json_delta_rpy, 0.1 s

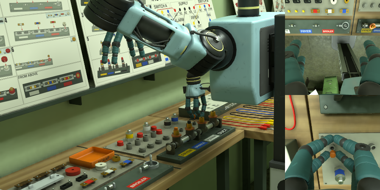R 460 -375 47, -10 0 -100, -1 100 0, 0, tips 19 -5 131, 19 8 131, -19 13 131, -19 -13 131. L 359 202 388, 0 0 -100, 0 -100 0, 112, tips 19 66 131, 19 -66 131, -19 -66 131, -19 66 131. Base. Camera -544 1279 597, 60 -77 -23, -79 -60 -5

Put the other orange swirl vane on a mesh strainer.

{"right": {"position": {"x": -3.5, "y": 2.6, "z": 20.0}}}
